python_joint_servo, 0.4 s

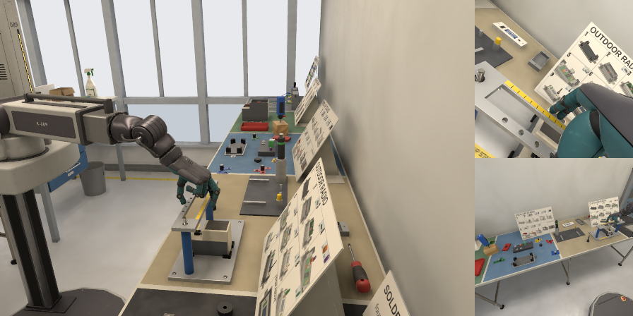R joints 18 90 67 14 -56 -23, 679 -146 153, -1 2 -100, 100 1 -1, 69, tips 15 5 122, 24 88 123, 6 88 123, -8 28 70, -18 31 62. Torso joints 678. Base. Camera 913 -994 587, -14 93 -34, 99 13 -3
arm.servo_j([0.310, 1.562, 0.067, 0.247, -0.971, -0.393])
arm.gripper.move(0.069)
arm.move_thumb(0.015, 0.005, 0.122)
arm.move_index(0.024, 0.088, 0.123)
arm.move_middle(0.006, 0.088, 0.123)
arm.move_ring(-0.008, 0.028, 0.070)
arm.move_little(-0.018, 0.031, 0.062)
torso.move(0.678)
base.move(0.000, 0.000, 0.000)

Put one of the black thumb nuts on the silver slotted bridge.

arm.servo_j([0.325, 1.627, 0.075, 0.252, -1.039, -0.402])
arm.gripper.move(0.077)
arm.move_thumb(0.015, 0.003, 0.122)
arm.move_index(0.024, 0.093, 0.122)
arm.move_middle(0.006, 0.094, 0.123)
arm.move_ring(-0.009, 0.031, 0.077)
arm.move_little(-0.018, 0.032, 0.070)
